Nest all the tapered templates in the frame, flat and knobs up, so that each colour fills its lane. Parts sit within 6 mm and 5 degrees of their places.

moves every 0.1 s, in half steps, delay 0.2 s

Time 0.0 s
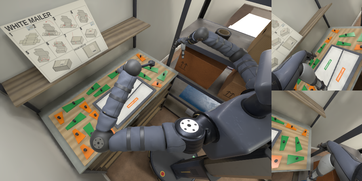C556 R581644433500600500461500592096t515488623i521606624m504606625r487607622l472604602e665626403 L491638363500600500539500408096t515512623i521394624m504394625r487393622l472396602e469626275

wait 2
Li501500500r500511501l500502501
Li502500500m501500500r500542494l502524507
Li502500500m502500500r502563467l506554496
Lr503551448l507561468
Lr502523457l505538455
Ll501511465
Ll500500486
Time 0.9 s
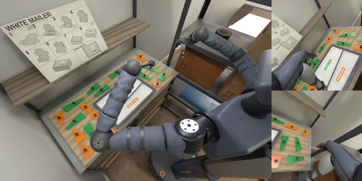C556 R581644433500600500461500592096t515488623i521606624m504606625r487607622l472604602e665626403 L491638363500600500539500408096t515512623i523394624m506394625r490460581l478459586e469626275

Lr500500498l501500497
Lr500500498l501500498
Ri501500500r500489501l500498501 Lr500500498
Ri502500500m501500500r500458494l502476507 Lr500500498l500500498
Ri502500500m502500500r502437467l506446496 Lr500500498
Rm502500500r503450448l507439468 Ll500500499
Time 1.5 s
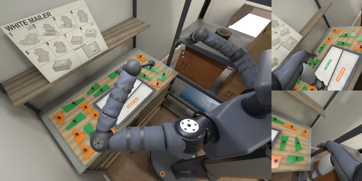C556 R581644433500600500461500592096t515488623i522605624m504606625r487599622l472602603e665626403 L491638363500600500539500408096t515512623i523394624m506394625r490461569l479462562e469626275

Rr502477457l505462455 Lr500499499l500499499
Rl501489465 Lr500499499
Rl500500486
Rr500500498l501500497
R500494500r500500498l501500498 L500494500
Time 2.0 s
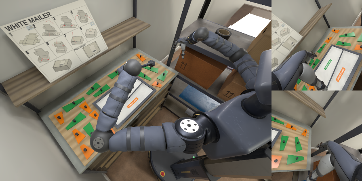C556 R581644433500600500461500592096t515488623i523606624m506606625r490539571l478538564e665626403 L491638363500600500539500408096t515512623i523394624m506394625r490460566l479461560e469626275

R500480500r500500498e500480500 L500480500e500482500
R500464500r500500498l500500498e500462500 L500464500e500462500
R502454499r500500498e500456500 L502454499e500456500
R502454499l500500499e500458500 L501454497e500458500
R500462500r500501499l500501499e500460500 L500462500e501458497
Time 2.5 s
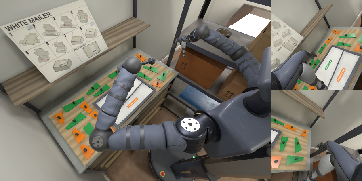C556 R580638434500600500461500592096t515488623i523606624m506606625r490539568l479538561e665619403 L491633363500600500539500408096t515512623i523394624m506394625r490460566l479461560e469620276

R500480500r500501499e502474499 L500478500e500470496
L500494500
R500500500
hold
hold
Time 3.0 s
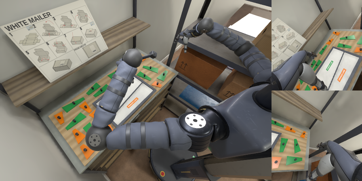C556 R581632433500600500461500592096t515488623i523606624m506606625r490540566l479539560e665614403 L491626363500600500539500408096t515512623i523394624m506394625r490460566l479461560e469613275

hold
L501500502
L504506507500504500500
L510518517499508503500e501520518
L516534527500512504500e505536527
L523548538500516504500e509550534
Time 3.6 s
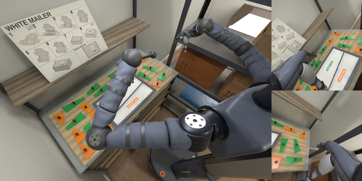C556 R581631433500600500461500592096t515488623i523606624m506606625r490540566l479539560e665614403 L492627364500600500537500407096t515512623i523394624m506394625r490460566l479461560e469615277

L531560544500520504500e516560546
L537570546499522503500e522578545
L542580543501522502500e534590541
L544588539503520501500e545598532
L546590531502518499500e556602523
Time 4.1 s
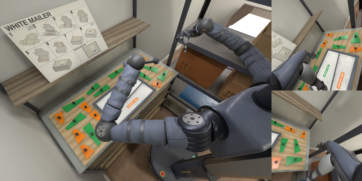C556 R581631433500600500461500592096t515488623i523606624m506606625r490540566l479539560e665613403 L500643375497600500520501402096t515512623i523394624m506394625r490460566l479461560e475634288

L546592522502514499500e561600513
L543590514501510497500e567594502
L536582506501508497500e569584494
L530572499499504498500e565570487
L525560495499502498500e555554486
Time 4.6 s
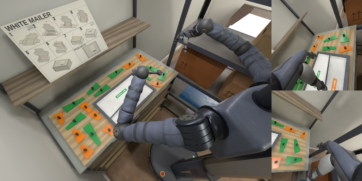C556 R581631433500600500461500592096t515488623i523606624m506606625r490540566l479539560e665613403 L512668382499600501507501400096t515512623i523394624m506394625r490460566l479461560e492660290

L519544493499500498500e542538489
L511528496e526524494
L503512498e512510497
hold
L500500500
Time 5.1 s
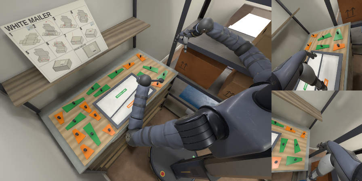C556 R581631433500600500461500592096t515488623i523606624m506606625r490540566l479539560e665614403 L517680380500600500505500400096t515512623i523394624m506394625r490460566l479461560e501670288

hold
hold
B497500507
B490500523
R498498497 L500498496 B483499541
L498496489500500500500 B479499551
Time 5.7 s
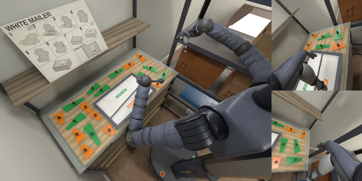C556 R580631433500600500460500592096t515488623i523606624m506606625r490540566l479539560e665613403 L517681380500600500506500400096t515512623i523394624m506394625r490460566l479461560e502670287

R496494489 B479499549
B484499537
B492500519
R505506513 L503502512 B499500507
R505506513 B501500512
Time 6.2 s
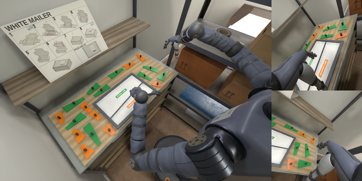C556 R560631416500600500446500584096t515488623i523606624m506606625r490540566l479539560e648613402 L507680353500600500522501403096t515512623i523394624m506394625r490460566l479461560e507670260

B501500526
R495498491 B500500540
R493494488 L496500489 B500500550
B500500559
R498500501 B500500566
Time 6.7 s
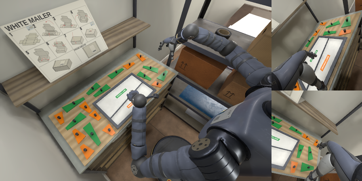C556 R547631411500600500438500578096t515488623i523606624m506606625r490540566l479539560e633613405 L500680343500600500532500405096t515512623i523394624m506394625r490460566l479461560e510670247

B500500571
B500500574
B500500576
L500498496 B500500576
B500500573
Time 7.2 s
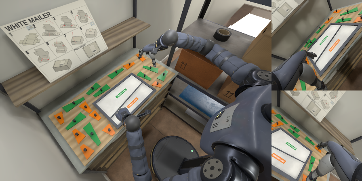C556 R516631391500600500421500562096t515488623i523606624m506606625r490540566l479539560e605613406 L487681314500600500553500415096t515512623i523394624m506394625r490460566l479461560e518670225

B500500569
B500500562
B500500554
L501500502 B500500544
B500500534
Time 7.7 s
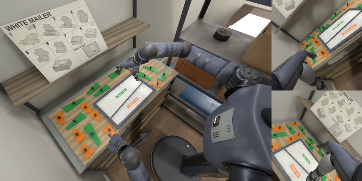C556 R487631358500600500407500536096t515488623i523606624m506606625r490540566l479539560e565613396 L481680275500600500575500434096t515512623i523394624m506394625r490460566l479461560e538670198

R502500503 B500500522
B500500510
R503500505 L501498506
hold
hold
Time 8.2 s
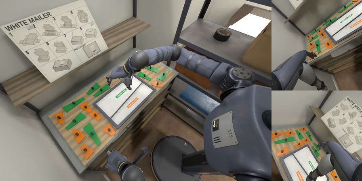C556 R480631345500600500404500527096t515488623i523606624m506606625r490540566l479539560e556613392 L481680262500600500581500442096t515512623i523394624m506394625r490460566l479461560e544670193

hold
hold
hold
R501502497496500500500
R500508488488500500500
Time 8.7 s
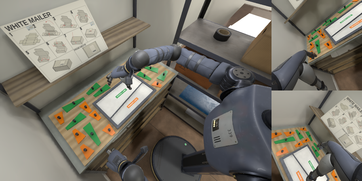C556 R480631346500600500404500527096t515488623i523606624m506606625r490540566l479539560e557613393 L481680263500600500581500441096t515512623i523394624m506394625r490460566l479461560e543670193

R500514477481500500500
R502518464471500499500e507516503
R503520454461502497500e510520506
R505518446453504495500e512530504
R507516438443506494500e514538503
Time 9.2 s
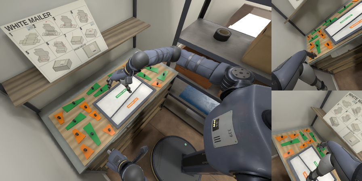C556 R480635339501598482404506527096t515488623i523606624m506606625r490540566l479539560e558617393 L481680263500600500581500441096t515512623i523394624m506394625r490460566l479461560e543670193

R509510434434508491500e516540504
R511498433425512487500e521544504
R510486436417516482500e525548503
R511468437411518479500e525544503
R514442441406516475500e524542502
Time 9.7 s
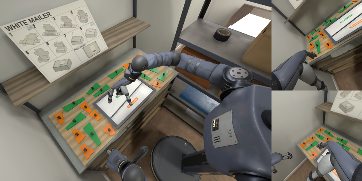C556 R482635319504569428408530524096t515488623i523606624m506606625r490540566l479539560e563629394 L481680263500600500581500441096t515512623i523394624m506394625r490460566l479461560e543670193

R515418451399516472500e523540500
R510406471396518466500e526540501
R503402498392518460500e528538500
R493402527386516454500e531540498
R482412560383516449500e533540497
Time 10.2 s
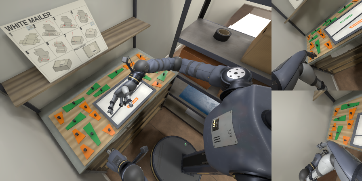C556 R485612306495483402424564492096t515488623i523606624m506606625r490540566l479539560e570639394 L481680263500600500581500441096t515512623i523394624m506394625r490460566l479461560e543670193

R473430588382516442500e536540497
R466456611379516437500e537540496
R463488625378514436500e539540495
R463518629379514437500
R471530611384510441500
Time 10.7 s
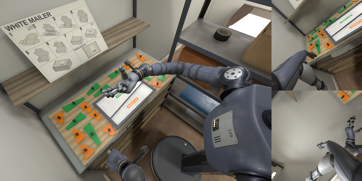C556 R478591327457418462450556435096t515488623i523606624m506606625r490540566l479539560e577647394 L481680263500600500581500441096t515512623i523394624m506394625r490460566l479461560e543670193

R479538582390506444500
R486552559396504446500
R494572541400502446500
R503588524405504442500
R511614522410508439500
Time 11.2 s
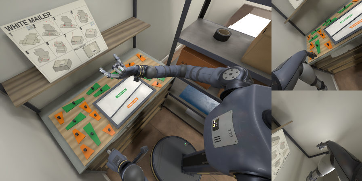C556 R469604358417469546457484411096t515488623i523606624m506606625r490540566l479539560e584653393 L481680263500600500581500441096t515512623i523394624m506394625r490460566l479461560e543670193

R522640522413514436500
R537648515420518436500e526520496
R550640505428520438500e526512501
R559626497436522440500e523510500
R566610489443522443500e522510498
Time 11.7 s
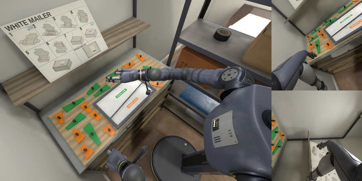C556 R476643363431558544428454447096t515488623i523606624m506606625r490540566l479539560e590658392 L481680263500600500581500441096t515512623i523394624m506394625r490460566l479461560e543670193

R568594485452520447500e520510498
R567578483461518454500e518508499
R562564484468518458500e516506500
R556550485474516464500
R548536487480512470500
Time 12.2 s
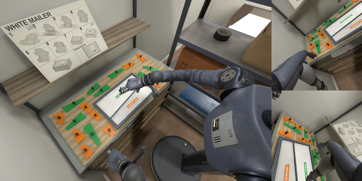C556 R496672358476596515404479481096t515488623i523606624m506606625r490540566l479539560e596661391 L481680263500600500581500441096t515512623i523394624m506394625r490460566l479461560e543670193

R538528489486510476500
R525518492490508483500
R516510495494504490500
hold
hold
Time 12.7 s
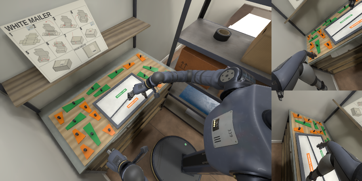C556 R507680355499600500400499493096t515488623i523606624m506606625r490540566l479539560e598662390 L481680263500600500581500441096t515512623i523394624m506394625r490460566l479461560e543670193

hold
B503500498
B512500488
B525499474
B538499461
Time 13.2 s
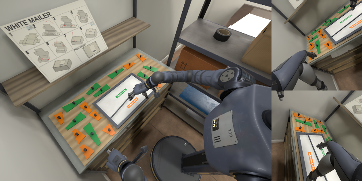C556 R508680356500600500400500494096t515488623i523606624m506606625r490540566l479539560e598662391 L480680265499600500580500440096t515512623i523394624m506394625r490460566l479461560e540670194

R491506508 L489504509 B548498452
R495506508 B555497443
L499502505 B559497439
B560497441
B556497443
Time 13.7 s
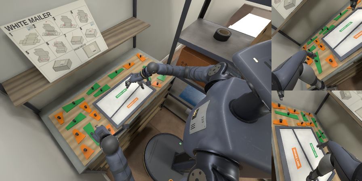C556 R500680386500600500401500514096t515488623i523606624m506606625r490540566l479539560e596662402 L455680302500600500567500426096t515512623i523394624m506394625r490460566l479461560e502670220

B550497449
R502498499 L503498498 B540498460
B528499474
R505496492 B514499487
R504494491 L506494490
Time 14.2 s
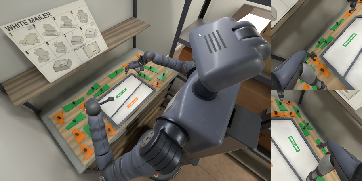C556 R497681414500600500405501531096t515488623i523606624m506606625r490540566l479539560e595662412 L439681339500600499553499416096t515512623i523394624m506394625r490460566l479461560e471670249

hold
L501498495
hold
hold
hold
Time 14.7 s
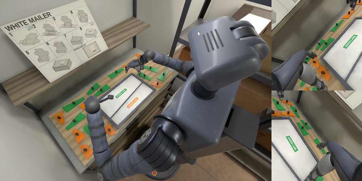C556 R498680413500600500405500531096t515488623i523606624m506606625r490540566l479539560e595662413 L439680338500600500553500415096t515512623i523394624m506394625r490460566l479461560e470670250

hold
R503498498t500501500i500498501m500499500 B500500500
R509500499500506500500t500509501i500488501m500491500
R519502500500514500500t500512501i500486501m500488500
R544508499500532500500t500514501i501488500m500488500
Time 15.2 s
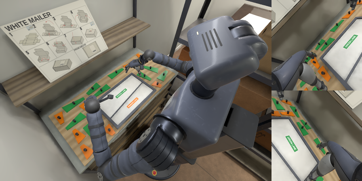C556 R498680413500600500405500532096t515488623i523604625m506606625r490540566l479539560e595662413 L439680339500600500553500415096t515512623i523394624m506394625r490460566l479461560e470670250

R569512498500550500500t500510500i501490499m500488500
R587518497500564500500t500508500i500489500m500488500
R597526498500570500500t500509500i500488500m500488500
R597534498502572499500t500512500i500488500m500488500
R597540498501572497500t500511500i500495500m500489500
